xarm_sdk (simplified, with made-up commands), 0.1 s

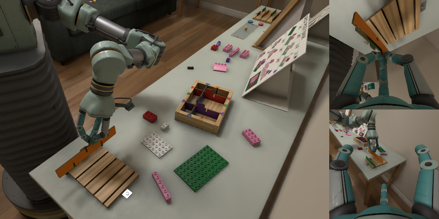R 416 -127 252, 30 95 -7, 92 -31 -26, 142, tips 0 -82 147, 71 41 147, -71 41 147. L 461 217 120, 19 -38 -91, 89 45 0, 0, tips 0 8 146, 5 -5 145, -5 -5 146. Base. Camera 929 210 642, -65 33 -68, 43 90 3
right.set_servo_cartesian([415.8, -126.6, 252.2, -105.5, -74.6, -2.6])
right.set_gripper_position(850)
right.move_thumb(0.0, -81.8, 146.7)
right.move_index(70.7, 40.8, 146.7)
right.move_middle(-70.7, 40.8, 146.7)
left.set_servo_cartesian([461.0, 217.3, 119.7, -179.8, 24.9, 116.8])
left.set_gripper_position(0)
left.move_thumb(0.0, 8.4, 145.9)
left.move_index(5.1, -5.0, 144.6)
left.move_middle(-4.5, -4.8, 145.7)
base.move(0.0, 0.0, 0.0)

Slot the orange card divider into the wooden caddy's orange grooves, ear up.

right.set_servo_cartesian([415.9, -126.8, 252.2, -105.7, -74.6, -2.5])
left.set_servo_cartesian([459.9, 230.1, 131.7, -179.3, 24.3, 119.0])
left.set_gripper_position(263)
left.move_thumb(0.0, -23.4, 122.0)
left.move_index(-28.6, 16.3, 109.7)
left.move_middle(29.2, 17.0, 108.0)
base.move(0.0, -0.1, 0.0)
